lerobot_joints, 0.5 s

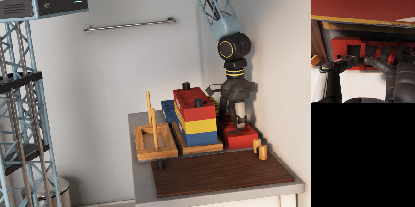R joints -22 77 -18 85 -130 -29 37, 735 127 50, -3 6 -100, -42 91 7, 5, tips 0 -16 158, 30 113 167, 0 12 160, -30 114 166. Torso joints 819. Base. Camera 1042 -1423 537, -35 91 -24, 94 34 -9
{"j1.pos": -22.3, "j2.pos": 77.3, "j3.pos": -18.4, "j4.pos": 84.6, "j5.pos": -129.8, "j6.pos": -28.9, "j7.pos": 36.7, "grip.pos": 3, "thumb_x.pos": 0.0, "thumb_y.pos": -16.0, "thumb_z.pos": 158.0, "index_x.pos": 30.3, "index_y.pos": 113.2, "index_z.pos": 166.5, "middle_x.pos": 0.0, "middle_y.pos": 12.0, "middle_z.pos": 160.3, "ring_x.pos": -30.3, "ring_y.pos": 114.1, "ring_z.pos": 165.9, "t1.pos": 818.9, "forward.pos": 0.0, "left.pos": 0.0, "turn_left.pos": 0.0}

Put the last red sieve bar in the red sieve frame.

{"j1.pos": -22.1, "j2.pos": 77.6, "j3.pos": -18.4, "j4.pos": 84.5, "j5.pos": -129.7, "j6.pos": -28.8, "j7.pos": 36.5, "grip.pos": 5, "thumb_x.pos": 0.0, "thumb_y.pos": -17.1, "thumb_z.pos": 158.2, "index_x.pos": 30.3, "index_y.pos": 114.7, "index_z.pos": 166.0, "middle_x.pos": 0.0, "middle_y.pos": 12.9, "middle_z.pos": 160.2, "ring_x.pos": -30.3, "ring_y.pos": 114.3, "ring_z.pos": 165.3, "t1.pos": 818.9, "forward.pos": 0.0, "left.pos": 0.0, "turn_left.pos": 0.0}
